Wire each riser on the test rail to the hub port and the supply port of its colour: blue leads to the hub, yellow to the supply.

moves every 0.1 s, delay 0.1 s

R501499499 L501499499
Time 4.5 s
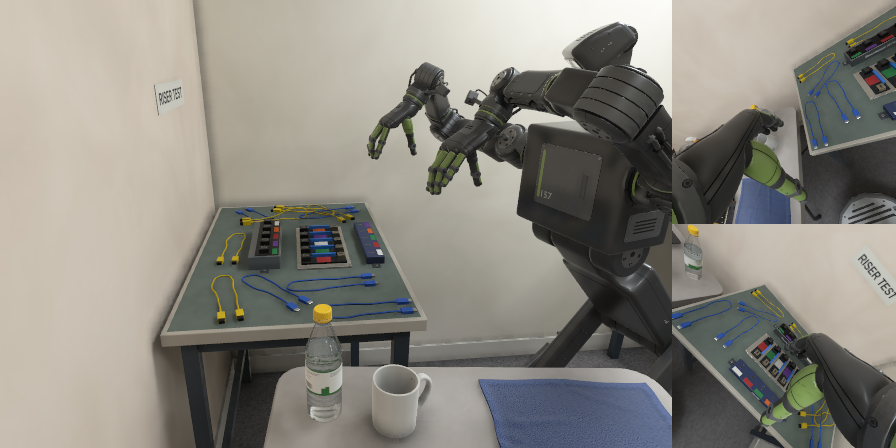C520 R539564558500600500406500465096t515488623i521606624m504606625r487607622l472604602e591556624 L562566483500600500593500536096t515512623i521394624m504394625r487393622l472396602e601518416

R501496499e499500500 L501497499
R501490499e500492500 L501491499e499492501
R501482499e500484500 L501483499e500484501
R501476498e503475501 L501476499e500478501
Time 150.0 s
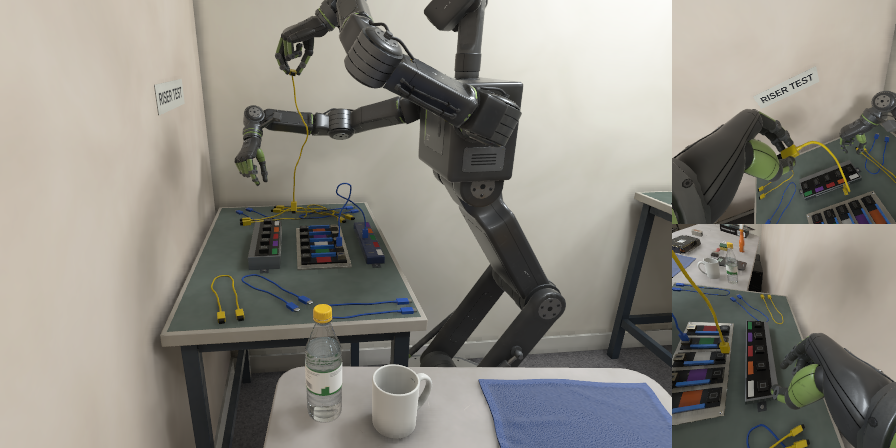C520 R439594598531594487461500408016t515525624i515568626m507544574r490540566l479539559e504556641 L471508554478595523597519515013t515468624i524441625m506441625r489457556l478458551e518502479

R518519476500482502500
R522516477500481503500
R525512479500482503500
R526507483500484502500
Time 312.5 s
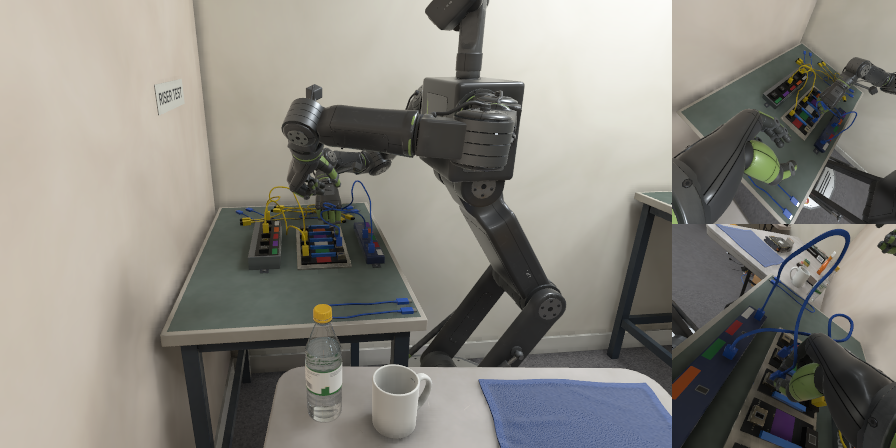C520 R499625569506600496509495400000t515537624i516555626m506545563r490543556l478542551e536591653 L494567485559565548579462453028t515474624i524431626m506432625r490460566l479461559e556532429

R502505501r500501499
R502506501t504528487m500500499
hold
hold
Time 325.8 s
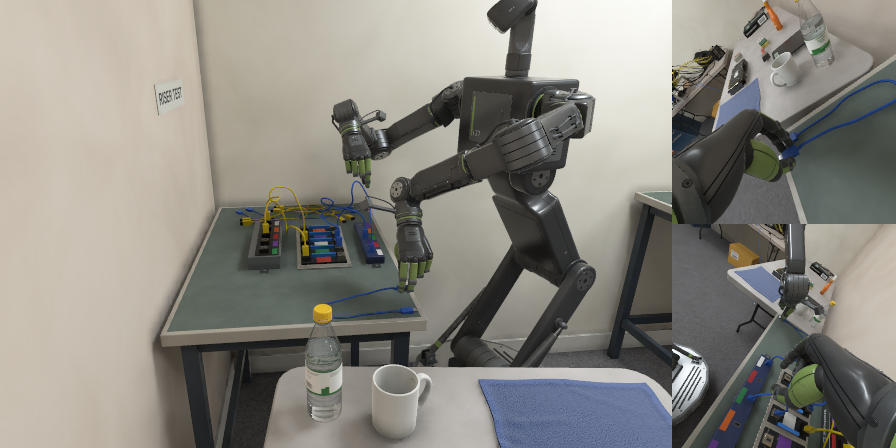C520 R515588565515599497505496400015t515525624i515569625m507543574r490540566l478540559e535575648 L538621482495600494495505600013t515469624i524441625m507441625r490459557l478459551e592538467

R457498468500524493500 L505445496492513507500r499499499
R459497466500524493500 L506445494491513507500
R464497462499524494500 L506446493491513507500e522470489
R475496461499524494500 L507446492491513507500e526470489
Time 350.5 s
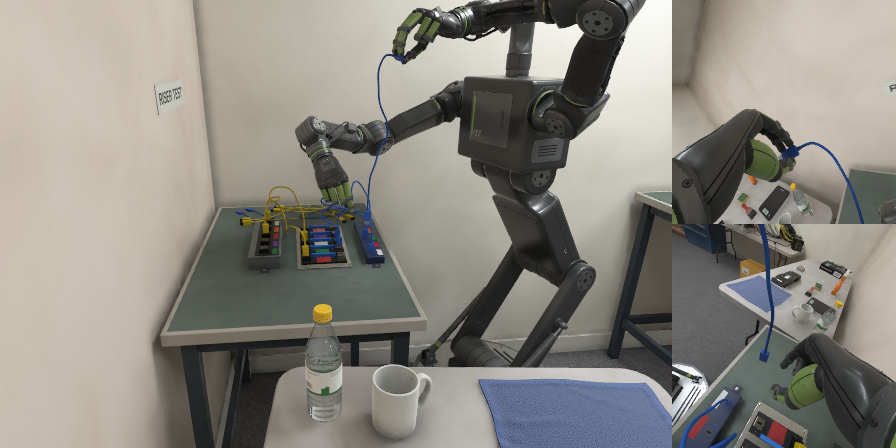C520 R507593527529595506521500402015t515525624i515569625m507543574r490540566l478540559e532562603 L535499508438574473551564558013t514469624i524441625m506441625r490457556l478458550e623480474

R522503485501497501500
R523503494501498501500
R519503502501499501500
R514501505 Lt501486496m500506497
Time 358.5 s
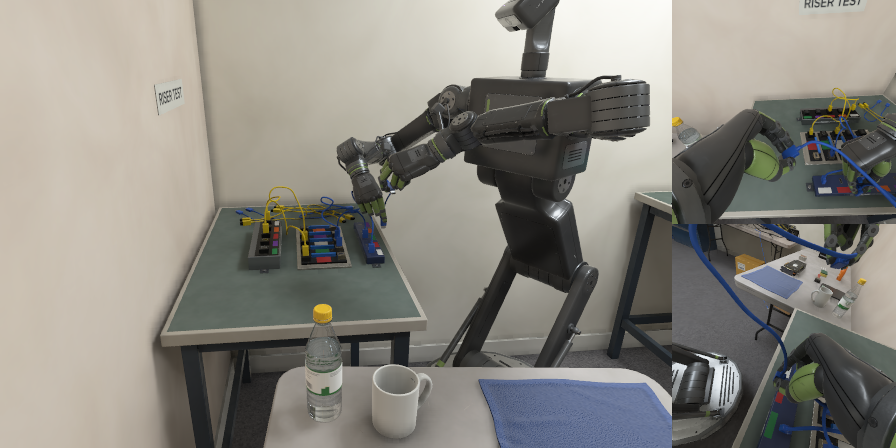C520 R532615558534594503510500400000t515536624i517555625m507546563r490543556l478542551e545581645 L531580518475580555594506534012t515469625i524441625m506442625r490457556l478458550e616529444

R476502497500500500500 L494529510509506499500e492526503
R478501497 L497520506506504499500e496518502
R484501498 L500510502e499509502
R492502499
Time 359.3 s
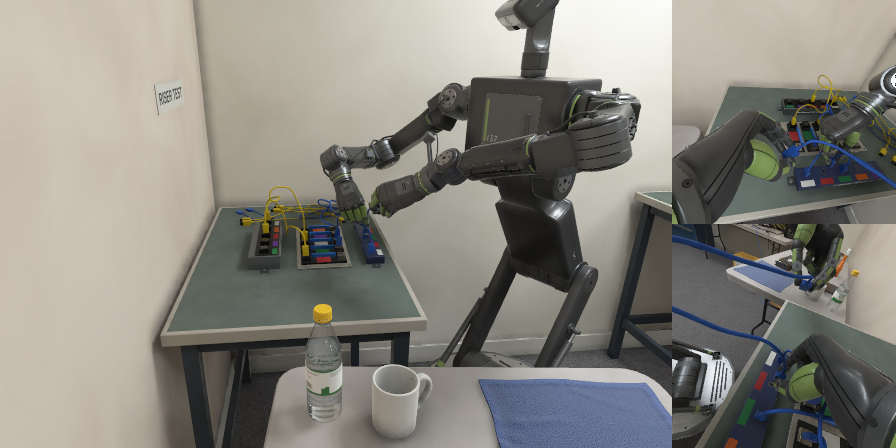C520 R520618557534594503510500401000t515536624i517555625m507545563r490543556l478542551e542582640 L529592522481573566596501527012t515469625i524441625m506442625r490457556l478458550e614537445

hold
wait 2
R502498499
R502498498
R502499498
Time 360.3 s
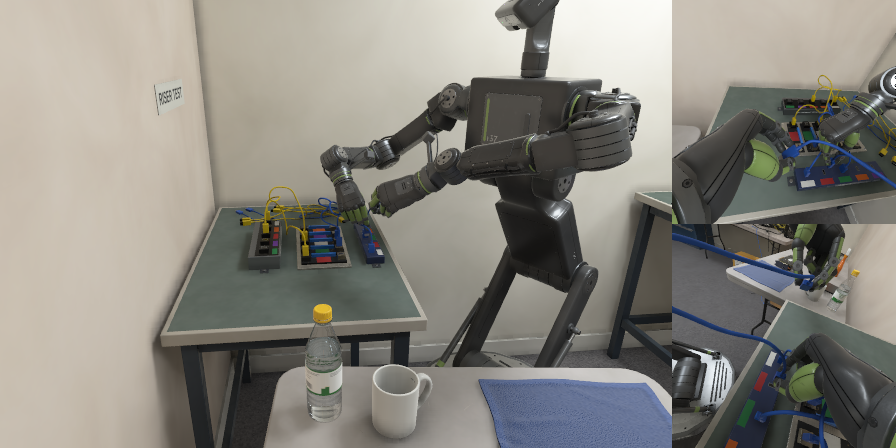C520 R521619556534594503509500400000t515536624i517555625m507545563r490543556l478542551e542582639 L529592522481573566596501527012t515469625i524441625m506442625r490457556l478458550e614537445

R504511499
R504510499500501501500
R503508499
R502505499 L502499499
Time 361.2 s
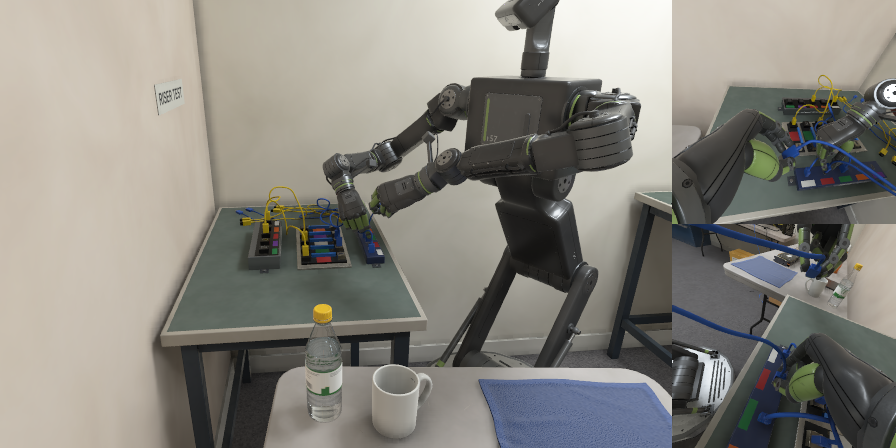C520 R522624556534594503508500400000t515536624i517555625m507545562r490543556l478542551e544584640 L529592522481573566596501527012t515469625i524441625m506442625r490457556l478458550e614537445

R502502501501502500500
R502503500
R501503500
R501503500
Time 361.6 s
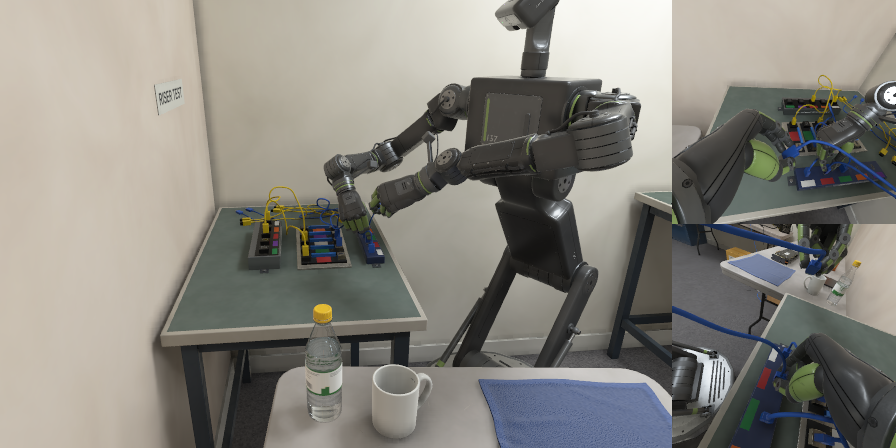C520 R522626556534594503506501400000t516536624i517555625m507545562r490543556l478542551e545584640 L529592522481573566596501527012t515469625i524441625m506442625r490457556l478458550e614537445

hold
R502502500500500500500
hold
hold
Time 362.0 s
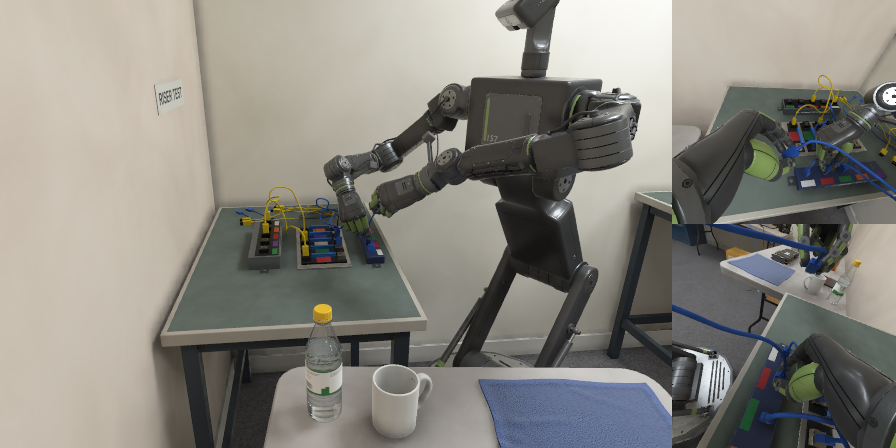C520 R522626556534594502506500400000t516536624i517555625m507545562r490543556l478542551e545585640 L529592522481573566596501527012t515469625i524441625m506442625r490457556l478458550e614537445

Rt501518494i503482493m500500501l500500501
Rt503526488i505474487
R502503500t502527488i504474487
R502504501i504473486l501500500
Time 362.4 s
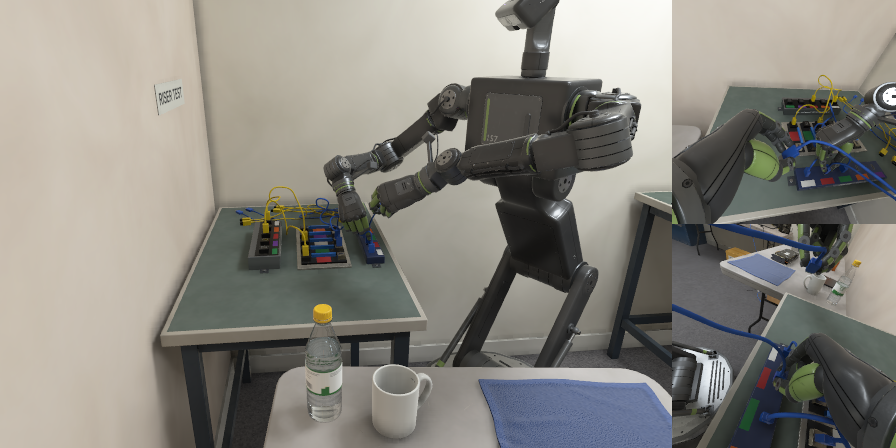C520 R522626556534594502506500400000t516537624i517555625m507545563r489543556l478542551e545585640 L529592522481573566596501527012t515469625i524441625m506442625r490457556l478458550e614537445

R502505501
R501506501
R501506501
hold
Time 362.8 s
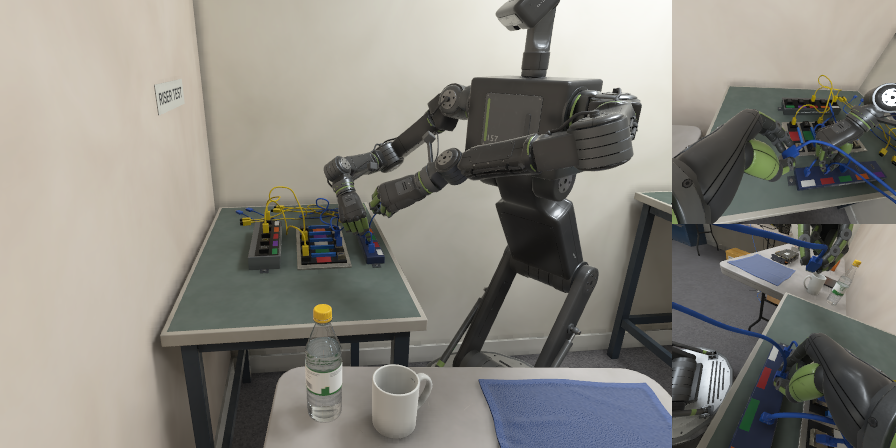C520 R522627556534594502506500400000t516537624i516555625m507545563r489543556l478542551e545585640 L529592522481573566596501527012t515469625i524441625m506442625r490457556l478458550e614537445

hold
Rt504534483i507466481
Rt504535481i507465478
R502506502t505536481i508464478
R501508502m500500499
R501509502
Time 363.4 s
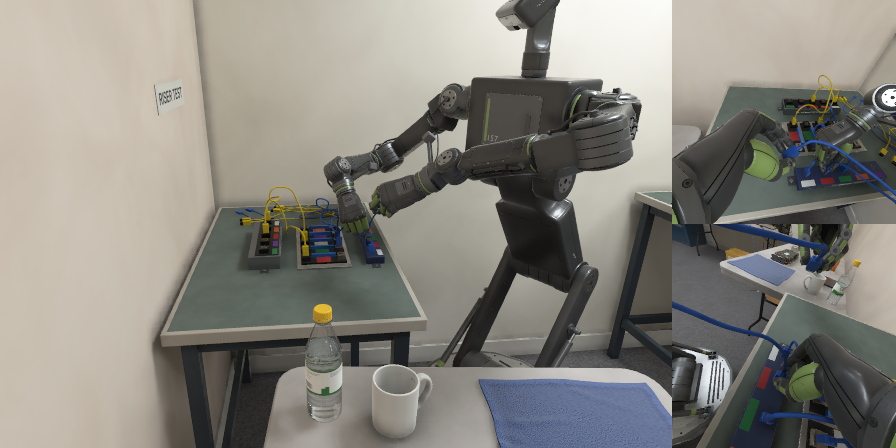C520 R522627556534594502506500400000t516538624i516554625m507545563r489543556l478542551e545585640 L529592522481573566596501527012t515469625i524441625m506442625r490457556l478458550e614537445

R502510502
R502508502
hold
hold
R501508503
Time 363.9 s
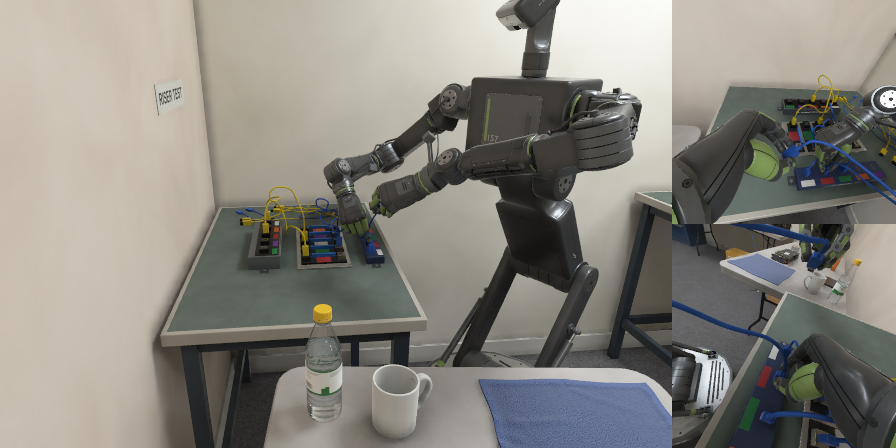C520 R522628556534594502506500400000t516538624i516554625m507545562r489543556l478542551e545585640 L529592522481573566596501527012t515469625i524441625m506442625r490457556l478458550e614537445

R501509504
hold
hold
Lt500487496
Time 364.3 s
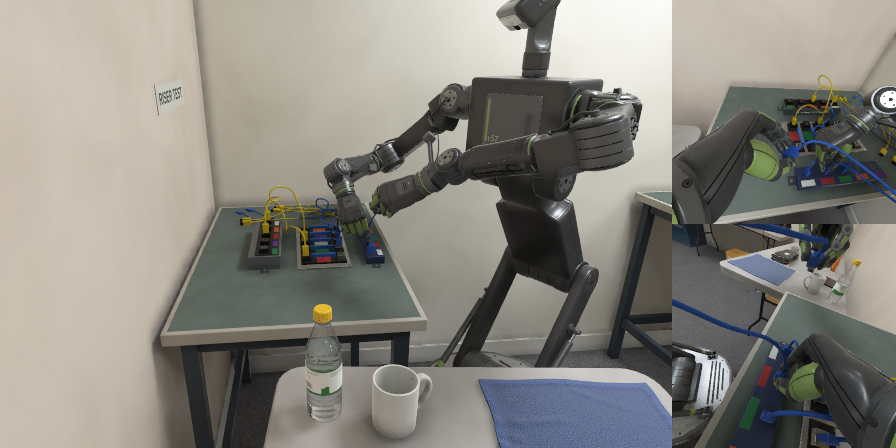C520 R522628556534594501506499400000t516538624i516554625m507545562r489543556l478542551e545585640 L529592522481573566596501527012t515469625i524441625m506442625r490457556l478458550e614537445

hold
hold
R502503501
R502498500
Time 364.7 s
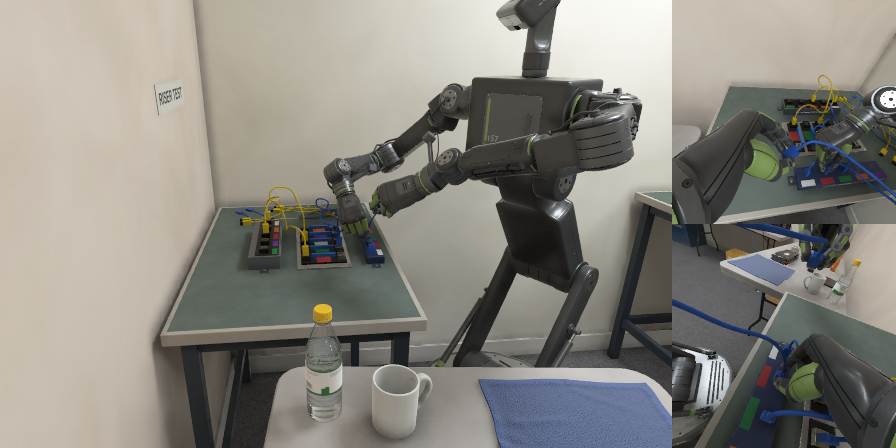C520 R522628556534594502506500400000t516537624i516554625m507545562r489543556l478542551e545585640 L529592522481573566596501527012t514469625i524441625m506442625r490457556l478458550e614537445

R501497500
R501497500
L502498500
hold
R501497500
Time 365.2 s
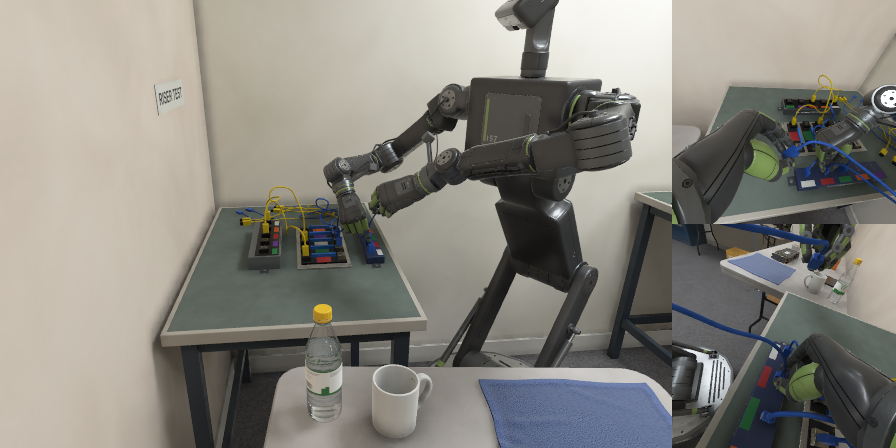C520 R522627556534594502506500400000t515537624i516554625m507545562r489543556l478542551e545585640 L529592522481573566596501527012t514469625i524441625m506442625r490457556l478458550e614537445

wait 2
R501498500
R502499500t505536481
Rt503526488i505474486m500500502r500499502l501499501
Rt501505497i501496497m500499507r501497504l501498505
Rt500490500i499512500m499499507r500498508l500499505
Rt500488501i499514500m499499509r500499507l500499504
Rt500487501i498514500m499500507
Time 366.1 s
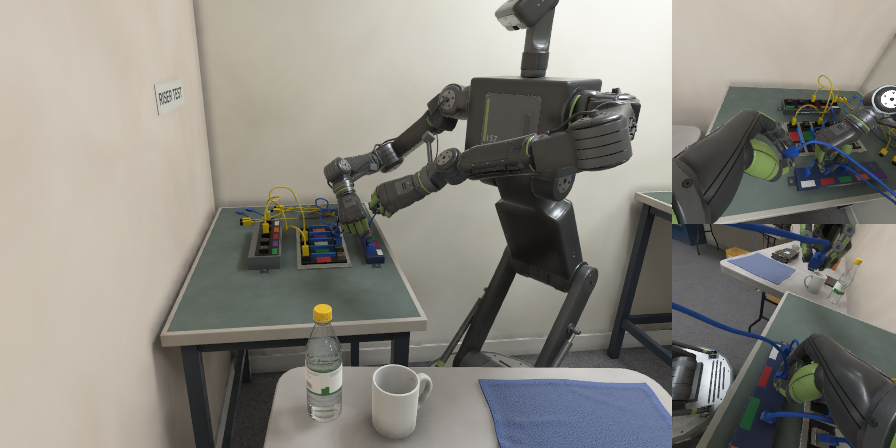C520 R522627556534594502506500400004t515533623i516560625m506544569r490540562l479540556e545585640 L529592522481573566596501527012t514469625i524441625m506441625r490457556l478458550e614537445

Rt500494500i499506500m500500506r500500502l500500502
Rt500499500i499503500m500500504r500500501l500500502
R501498499r500500501
R501493499i500501501
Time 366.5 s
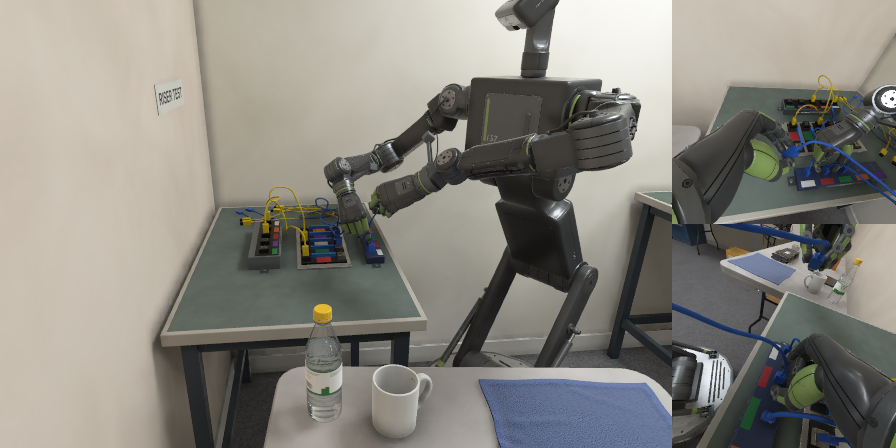C520 R522627556534594502506500400017t515524624i515570625m506543576r490540566l478540559e545585640 L529592522481573566596501527012t514469625i524441625m506442625r490457556l478458550e614537445

R501485500i500500501l501499501
R500477500i500499500
R498470500i500498500m500500499
R496463501i500498500
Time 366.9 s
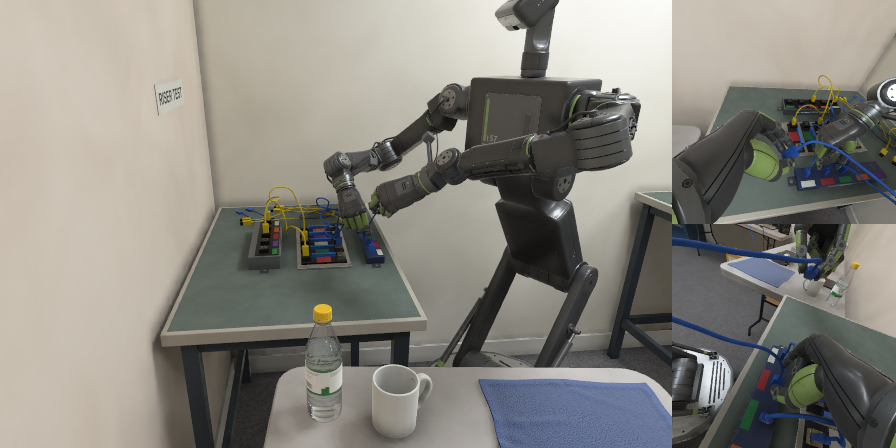C520 R521620556534594502506500400017t515525624i515570626m506543577r490540566l479539560e543582640 L529592522481573566596501527012t514469625i524441625m506441625r490457556l478458550e614537445

R494458503m500500498
R494455507
R494454511
R495456514500499500500
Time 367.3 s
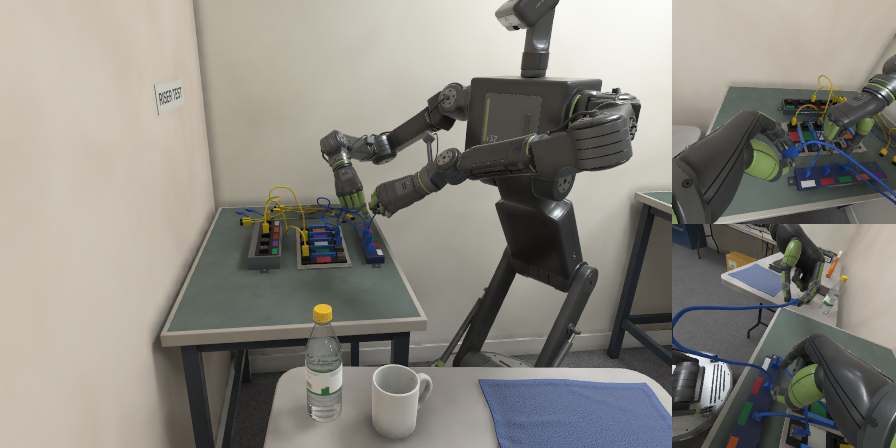C520 R518603558534594502506500400016t515525624i515569626m506543575r490540566l479539560e538575642 L529592522481573566596501527012t514469625i524441625m506441625r490457556l478458550e614537445

R496461513499499500500 L501499500501500500500
R498472501493499500500 L497501498504499499500
R499483486487498501500 L492503496506499497500
R499489474481497502500 L490503496507499497500
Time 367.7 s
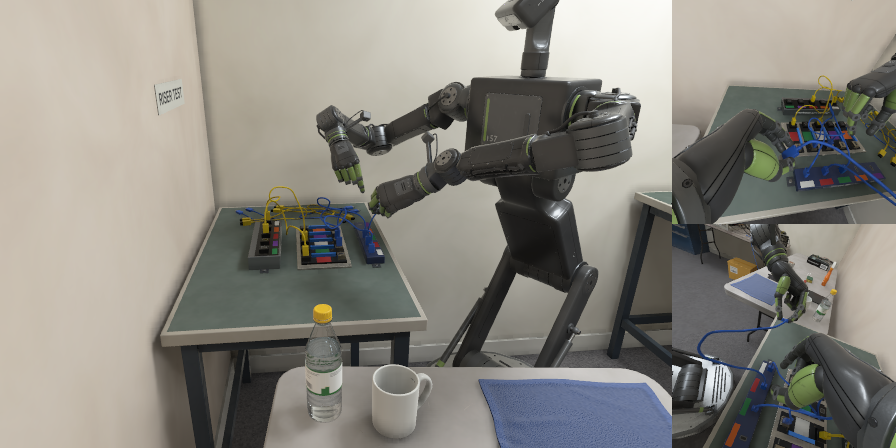C520 R516588561534594496507493400016t515525624i515569626m506543575r490540566l479539560e536572642 L527593522482571568596499527012t514469625i524441625m506441625r490457556l478458550e613537446

R498490467476497502500 L491501497506498498500
R499491464473497502500
R500493463472497502500
R501496466475497502500 L502498500500500500500
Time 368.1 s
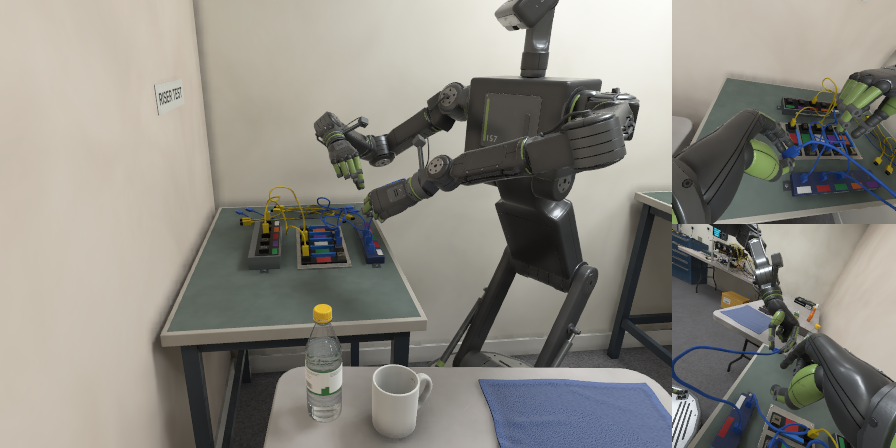C520 R515584545532588465512459409016t515525624i515569626m506543575r490540566l479539560e539584633 L524593521482567572596494529012t514469625i524441625m506441625r490457556l478458550e612537447

R502499470479498502500 L501499499t502487496
R502501477484498501500
R503503483488499501500
R504504487
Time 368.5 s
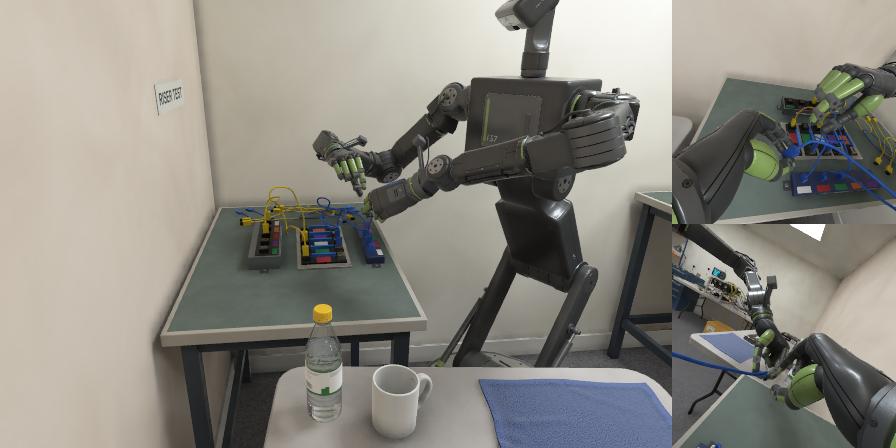C520 R515584532532575443517436425016t515525624i515569626m506543575r490540566l479539560e544592624 L524593521483567572596494529012t515469624i524441625m506442625r490457556l478458550e612536447

R505505489498500500500
R503504492
R502502496 L502499500
hold
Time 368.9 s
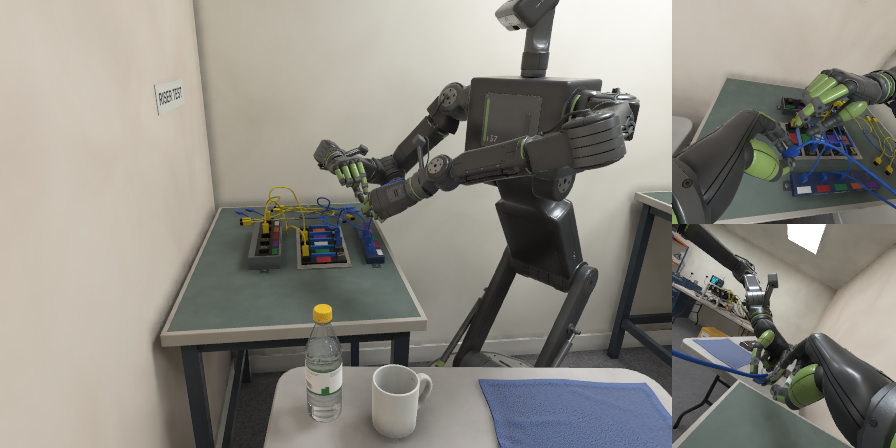C520 R516586528532573440517433428016t515525624i515569626m506543575r490540566l479539560e544594622 L524593521482567572596494529012t515469624i524441625m506442625r490457556l478458550e612536447

hold
R506506498499500500500
R511513495499500499500
R513515494499499499500
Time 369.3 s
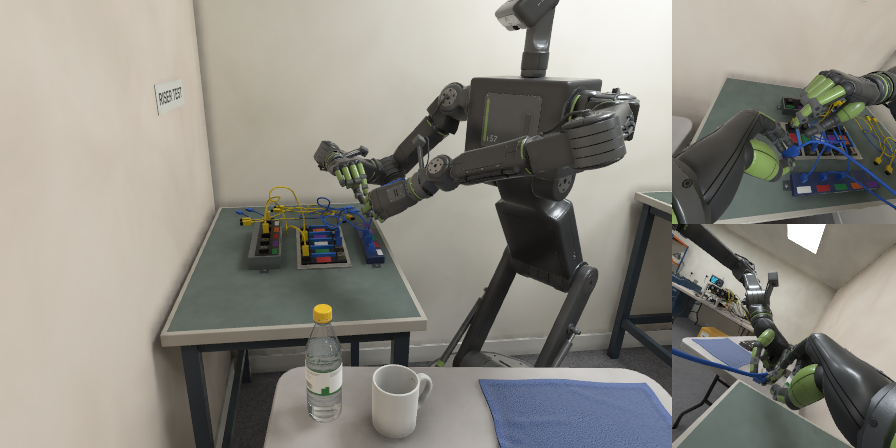C520 R517588527532573439517432428016t515525624i515569626m506543575r490540566l479539560e546596621 L524593521483567572596494529012t515469624i524441625m506442625r490457556l478458550e612536447

R512511495499499499500
R511508496
R509504498
R506501499
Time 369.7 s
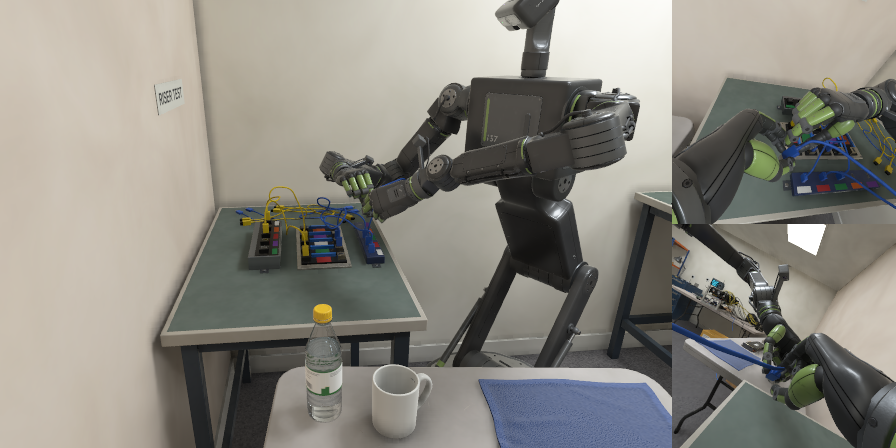C520 R522593525534571439516431429016t515525624i515569626m506543575r490540566l479539560e550598621 L524593521482567572596494529012t515469624i524441625m506442625r490457556l478458550e612536447

hold
hold
R501499500t500505500i500494500
hold
